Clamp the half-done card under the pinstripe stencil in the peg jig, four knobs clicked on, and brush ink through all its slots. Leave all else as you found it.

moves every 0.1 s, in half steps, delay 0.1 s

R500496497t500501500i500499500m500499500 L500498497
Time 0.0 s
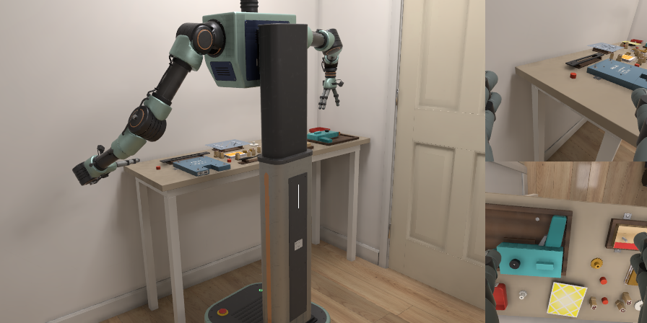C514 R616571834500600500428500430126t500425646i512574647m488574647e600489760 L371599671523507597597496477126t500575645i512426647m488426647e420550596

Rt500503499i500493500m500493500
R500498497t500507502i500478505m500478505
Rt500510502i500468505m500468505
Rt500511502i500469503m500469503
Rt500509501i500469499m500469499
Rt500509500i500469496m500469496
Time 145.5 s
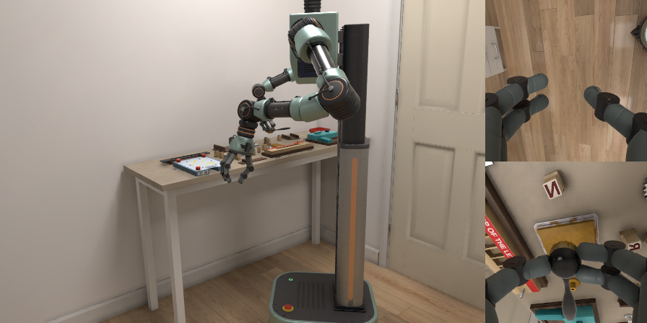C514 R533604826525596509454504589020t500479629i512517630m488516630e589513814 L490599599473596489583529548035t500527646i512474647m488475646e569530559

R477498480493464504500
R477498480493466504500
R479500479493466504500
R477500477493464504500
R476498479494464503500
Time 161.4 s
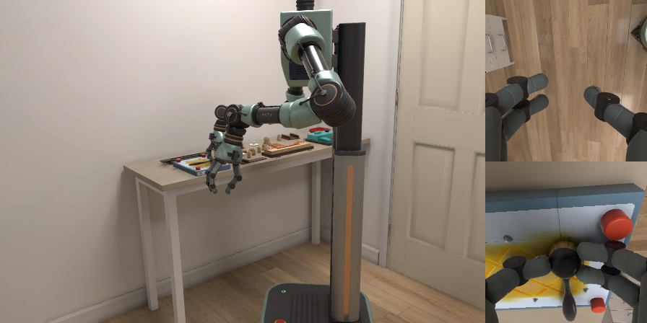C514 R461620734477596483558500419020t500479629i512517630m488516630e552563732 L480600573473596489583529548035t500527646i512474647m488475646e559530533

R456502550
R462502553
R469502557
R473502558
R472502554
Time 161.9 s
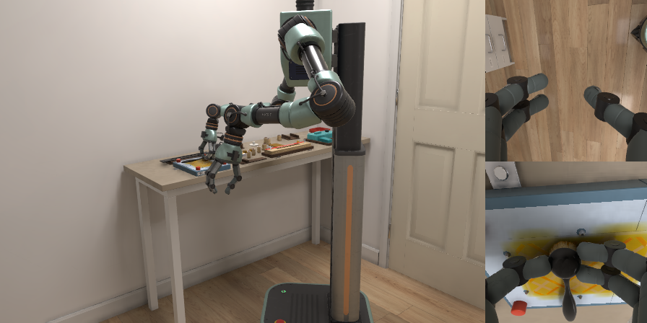C514 R450620748478596483558499419021t500479629i512517630m488516630e540558740 L479600573473596489583529548035t500527646i512474647m488475646e559530533

R469502523
R466502492
R465502473
R466500472
R480502483
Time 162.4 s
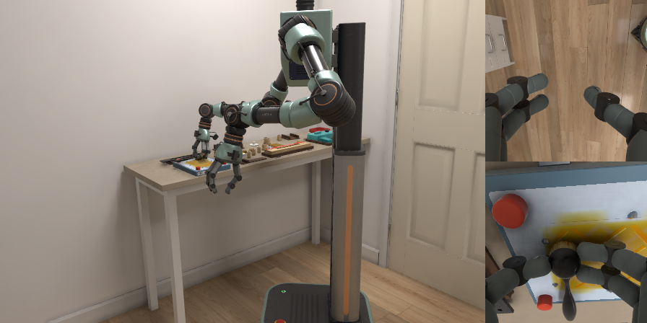C514 R441620752478596483558499419021t500479629i512517630m488516630e530554740 L479600573473596489583529548035t500527646i512474647m488475646e559530533

hold
hold
R503486500
R503470500
R504456501
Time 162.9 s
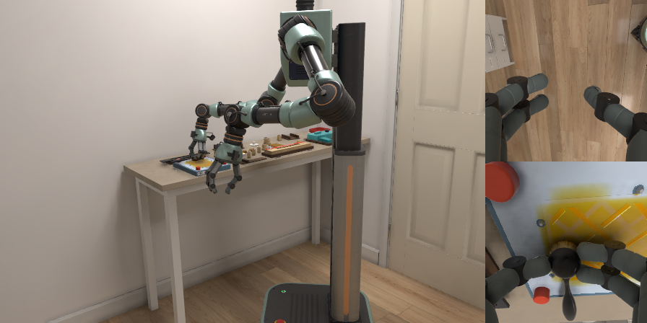C514 R438619749478596483558499419020t500479629i512517630m488516630e528554739 L479600573473596489583529548035t500527646i512474647m488475646e559530533

R510448504
R520438511
R534432514
R559448508
R585474497
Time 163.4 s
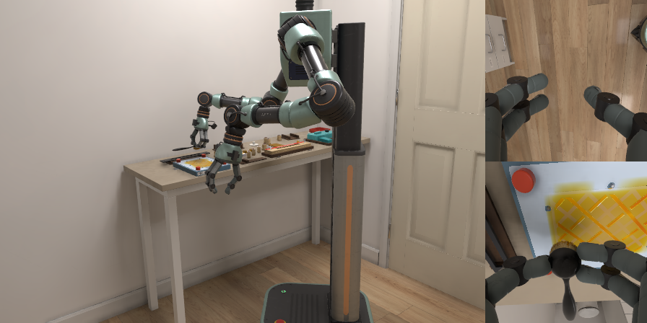C514 R442604751477596484558500419020t500479629i512517630m488516630e533554743 L479600573473596489583529548035t500527646i512474647m488475646e559530533

R595500487
R597516481
R599522480
R593522480
R585520483
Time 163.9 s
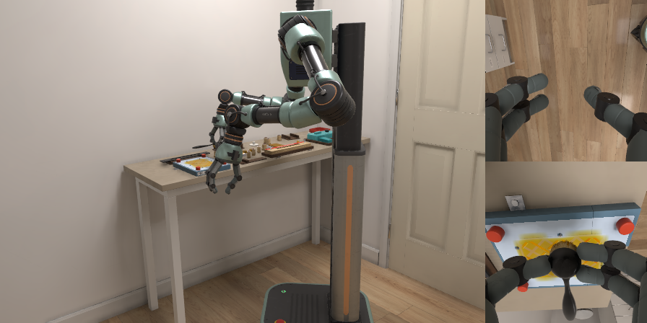C514 R467604748477596484558500419020t500479629i512517630m488516630e559557750 L480600573473596489583529548035t500527646i512474647m488475646e559530533

R573516485
R557512488
R535506493
R518502496
hold
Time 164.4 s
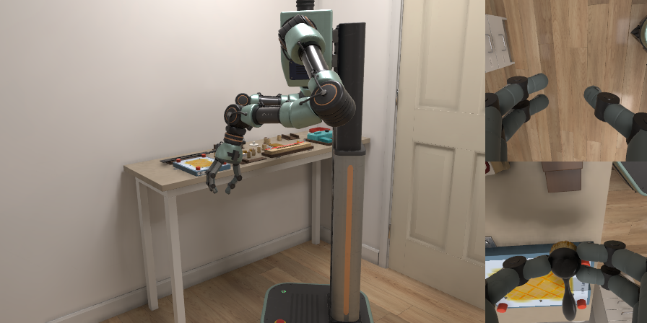C514 R485608744477596483558500419020t500479629i512517630m488516630e577552755 L480599573473596489583529548035t500527646i512474647m488475646e559530533

R500500500
hold
hold
hold
B497498500
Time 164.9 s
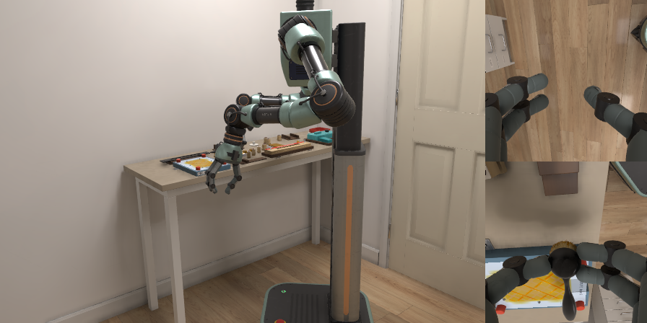C514 R485609744478596483558499419020t500479629i512517630m488516630e578552755 L479600573473596489583529548035t500527646i512474647m488475646e559530533

B490490500
B480479500
B470469500
B464463500
B460460499
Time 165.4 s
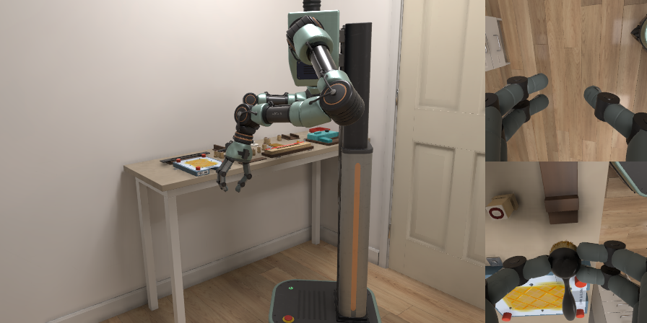C514 R496609752478596484558499419020t500479629i512517630m488516630e587552762 L490600581473596490583529548035t500527646i512474647m488475646e568530540

B460460499
B465464500
B471470500
B480479500
B490490500
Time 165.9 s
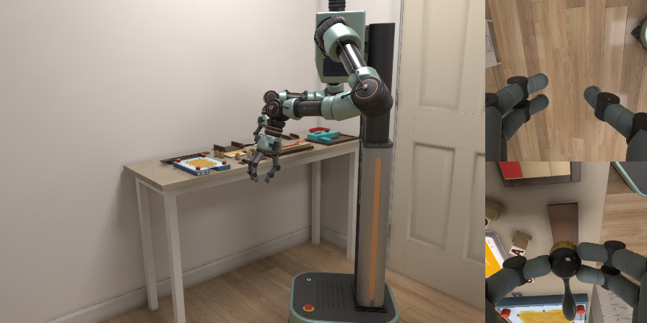C514 R520609770477596483558499419020t500479629i512517630m488516630e610552779 L514599599472595489583529548035t500527646i512474647m488475646e591530557

hold
hold
hold
hold
hold
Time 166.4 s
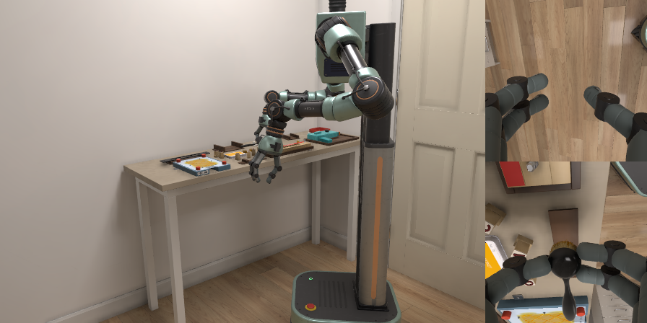C514 R520609770478596483558499419020t500479629i512517630m488516630e613552781 L514600599473596490583529548035t500527646i512474647m488475646e593530559

hold
hold
hold
hold
R499500499
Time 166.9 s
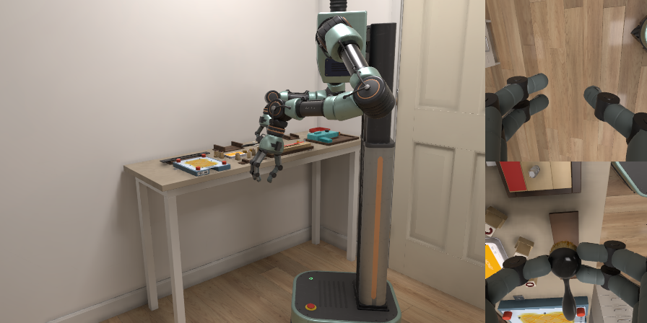C514 R520609771478596483558499419020t500479629i512517630m488516630e613552781 L514600600473596489583529548035t500527646i512474647m488475646e593530560

R496510496
R493524493
R489536489
R487540487501498499500
R491538492
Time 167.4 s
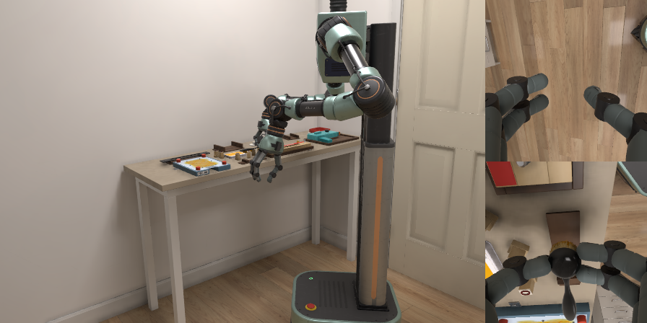C514 R518615769478596483558499419020t500479629i512517630m488516630e611556776 L514599600473596489583529548035t500527646i512474647m488475646e593530560

R497536497
R500530500
R501520501
R503514500
R503512500
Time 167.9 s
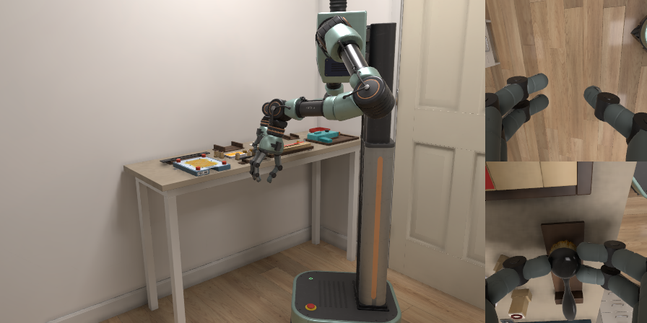C514 R517623768479596483559499419020t500479629i512517630m488516630e608559769 L514600600473596489583529548035t500527646i512474647m488475646e593530560

hold
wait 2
Rt500508497i500492497m500493497
Rt500499500i500499500m500499500
Rt500498500i500501500m500501500
Rt500497500i500503500m500503500
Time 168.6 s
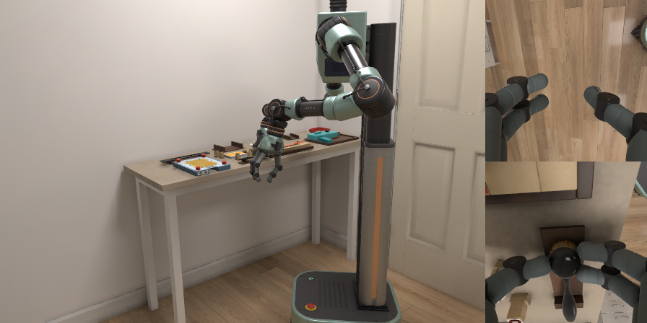C514 R517624768478596484559499419021t500478630i512517631m488516631e608559769 L514600600473596489583529548035t500527646i512474647m488475646e593530560

Rt500497500i500504500m500504500
Rt500493500i500509500m500510500
Rt500494500m500509500
Rt500497500
hold
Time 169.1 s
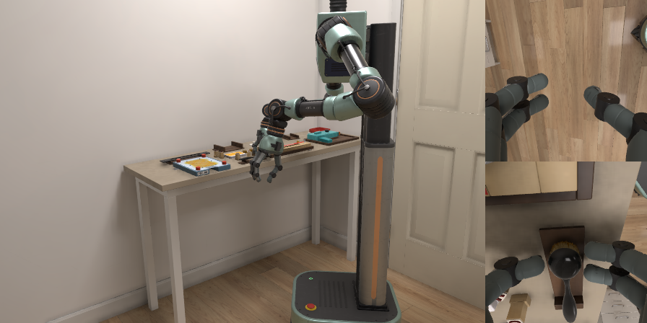C514 R517625768478596484559499419037t500471630i512525631m488525631e608559769 L514600600473596489583529548035t500527646i512474647m488475646e593530560

hold
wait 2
R500492500
R500480500
R501466499
R503460500
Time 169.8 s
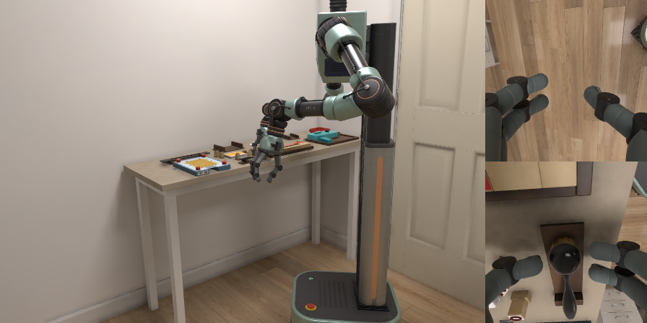C514 R517623768478596484559499419040t500471630i512527631m488528631e608559769 L514600600473596489583529548035t500527646i512474647m488475646e593530560

R501454496504500501500
R500444489510502504500
R500434483517502506500
R498422479521502507500
R498422479521504507500
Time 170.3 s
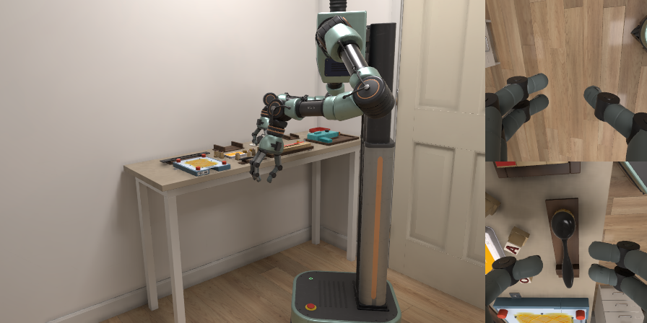C514 R517608766476597491558507419040t500471630i512527631m488528631e610559769 L514600600473596489583529548035t500527646i512474647m488475646e593530560

R498428482518504507500
R499446487513502504500
R499462490510500504500
R500478494507500501500
R501490499
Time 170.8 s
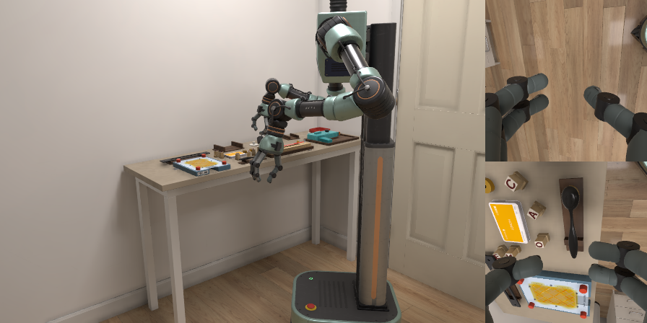C514 R516592762470595506555523420040t500471630i512527631m488528631e608563755 L514600600473596489583529548035t500527646i512474647m488475646e594530560

hold
hold
hold
hold
hold
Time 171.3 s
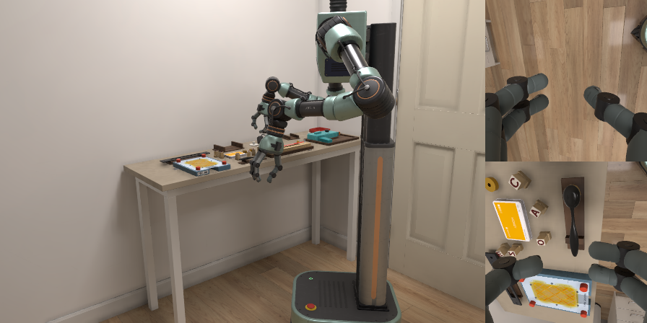C514 R516590762470595508555524420040t500471630i512527631m488528631e607563754 L514600600473596489583529548035t500527646i512474647m488475646e593530560

hold
hold
hold
hold
hold
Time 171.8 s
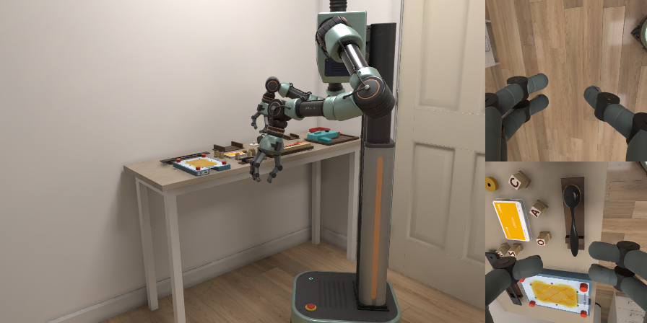C514 R516590762470595508555524420040t500471630i512527631m488528631e607563754 L514600600473596489583529548035t500527646i512474647m488475646e593530560

done
